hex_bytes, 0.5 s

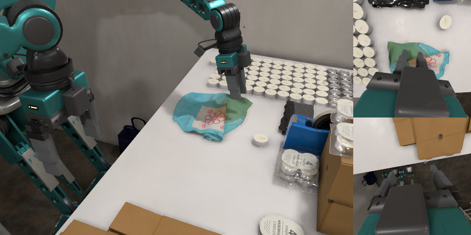R -172 351 413, 8 100 -4, -37 -1 -93, 94. L 176 453 775, 25 96 -16, -54 0 -84, 28. Camera 527, 0 57 82, 100 -1 0

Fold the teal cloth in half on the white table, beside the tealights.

80080180080080080000088C9F095C7F791B82DB3D
